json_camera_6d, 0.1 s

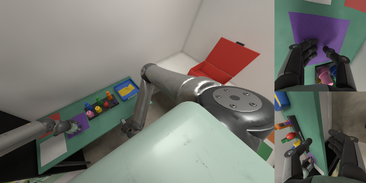R -107 255 761, -43 0 90, 36 92 17, 46, tips 0 -32 145, 23 31 147, 0 31 147, -23 31 147. L -477 268 771, -19 30 93, -52 -84 17, 14, tips 0 16 145, 23 -15 146, 0 -15 146, -23 -15 146. Base. Camera 807, 0 -57 -82
{"right": {"position": [-0.107, 0.255, 0.761], "rotation": [0.829, -0.400, 0.391, 0.360, 0.917, 0.173], "gripper": 0.046, "thumb": [0.000, -0.032, 0.145], "index": [0.023, 0.031, 0.147], "middle": [0.000, 0.031, 0.147], "ring": [-0.023, 0.031, 0.147]}, "left": {"position": [-0.477, 0.268, 0.771], "rotation": [-0.834, 0.452, -0.317, -0.518, -0.839, 0.166], "gripper": 0.014, "thumb": [0.000, 0.016, 0.145], "index": [0.023, -0.015, 0.146], "middle": [0.000, -0.015, 0.146], "ring": [-0.023, -0.015, 0.146]}, "base": [0.000, 0.000, 0.000]}

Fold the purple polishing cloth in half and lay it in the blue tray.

{"right": {"position": [-0.107, 0.255, 0.761], "rotation": [0.829, -0.400, 0.390, 0.361, 0.917, 0.173], "gripper": 0.046, "thumb": [0.000, -0.033, 0.145], "index": [0.023, 0.031, 0.147], "middle": [0.000, 0.031, 0.147], "ring": [-0.023, 0.031, 0.147]}, "left": {"position": [-0.461, 0.291, 0.758], "rotation": [-0.832, 0.453, -0.321, -0.522, -0.835, 0.173], "gripper": 0.018, "thumb": [0.000, 0.017, 0.145], "index": [0.023, -0.020, 0.147], "middle": [0.000, -0.020, 0.148], "ring": [-0.023, -0.020, 0.147]}, "base": [0.000, 0.000, 0.000]}
